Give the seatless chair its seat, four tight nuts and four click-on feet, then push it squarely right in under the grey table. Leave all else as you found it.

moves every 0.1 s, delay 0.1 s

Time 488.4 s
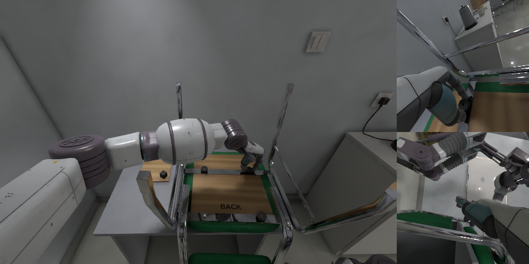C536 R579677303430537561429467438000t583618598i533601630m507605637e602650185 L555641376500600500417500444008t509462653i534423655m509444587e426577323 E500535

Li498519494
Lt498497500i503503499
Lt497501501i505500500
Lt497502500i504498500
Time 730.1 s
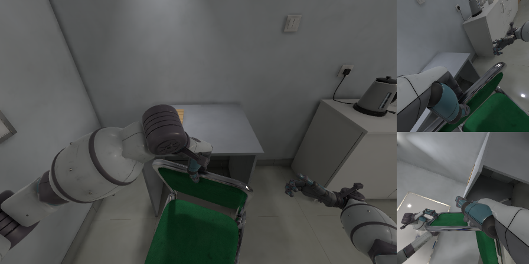C536 R605654345423478441437511577000t583617598i533600629m507605637e620626261 L498609339495600494446493416009t525456653i524425655m507427654e384598293 E500535

L500485502500510499500e493496501
L500485501500507499500e494495502
Le496495502
Le498495502
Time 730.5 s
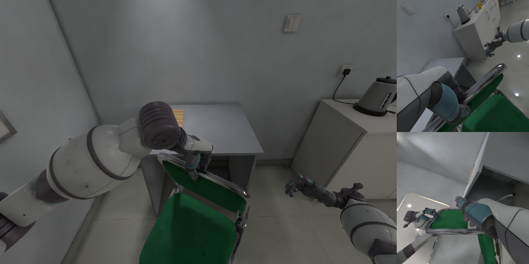C536 R605654345423478441437511577000t583617598i533600629m507605637e620626262 L497609341495600495434494425010t524456653i524425655m507427654e383598291 E500535

L501483497e498496504
L501483498e498496504
Le498495502
Le497495502
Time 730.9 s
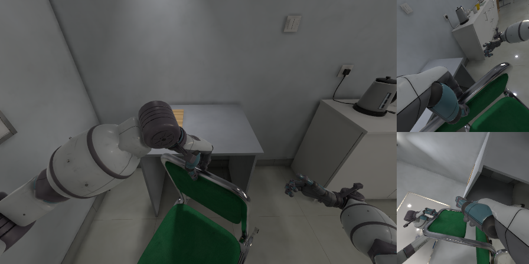C536 R605654345423478440437511577000t583617598i533600629m507605637e620626262 L497609341496600494434493426010t523455652i524424655m507425655e383598292 E500535

L500484501501504500500e496495502
Re501501499 L500484503502508500500e495493501
L500484503502511499500e494493502
L500485501501512499500e494494502
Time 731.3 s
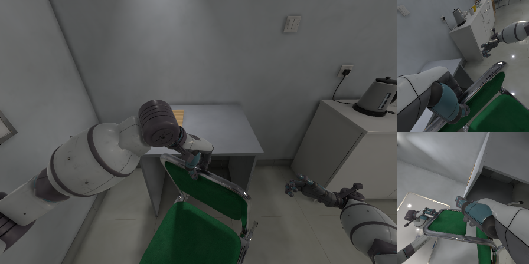C536 R605654345423478441437511577000t583617598i533600629m507605637e620626262 L497609342495600495429493430010t525455653i524424655m507426655e382598292 E500535

R500497498501500500500 L500484500501512499500e495493503
L500484499500512500500e496494504
L501484499500513500500e497494504
L501484499500513499500e497493504
